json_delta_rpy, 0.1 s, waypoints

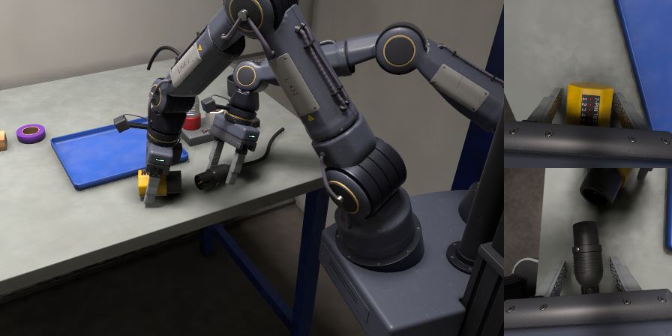R 378 361 23, -23 37 -90, 94 33 -10, 62. L 377 522 19, 5 25 -97, 98 -20 0, 76. Camera -620 667 732, 78 -29 -55, -33 -94 4

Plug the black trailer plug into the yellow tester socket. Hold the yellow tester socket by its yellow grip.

{"right": {"position": {"x": -0.1, "y": -0.1, "z": 0.2}, "grip": 0.20}, "left": {"position": {"x": 0.9, "y": -0.1, "z": 0.0}, "rotation": {"roll": 0.0, "pitch": -0.1, "yaw": 0.3}, "grip": 0.33}}
